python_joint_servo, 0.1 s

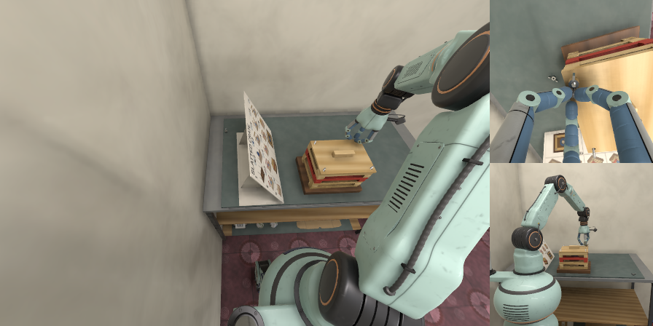R joints 29 33 90 3 50 -166, 488 -271 194, 4 -2 -100, -70 71 -4, 10, tips 0 -7 144, 8 8 142, -17 10 146. Torso joints 319. Base. Camera 38 207 737, 54 -3 -84, -5 -100 0
arm.servo_j([0.511, 0.580, 1.575, 0.054, 0.878, -2.896])
arm.gripper.move(0.010)
arm.move_thumb(0.000, -0.007, 0.144)
arm.move_index(0.008, 0.008, 0.142)
arm.move_middle(-0.017, 0.010, 0.146)
torso.move(0.319)
base.move(0.000, 0.000, 0.000)

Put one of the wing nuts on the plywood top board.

arm.servo_j([0.512, 0.598, 1.537, 0.042, 0.933, -2.880])
arm.gripper.move(0.036)
arm.move_thumb(0.000, -0.030, 0.145)
arm.move_index(0.028, 0.017, 0.145)
arm.move_middle(-0.031, 0.018, 0.146)
